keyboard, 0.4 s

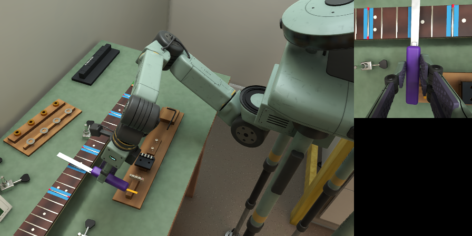R -125 731 507, -37 93 1, 32 12 94, 23. Base. Camera 1750, 6 71 70, 100 -9 0

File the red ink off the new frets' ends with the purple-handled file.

> d37 f8 s14 x23
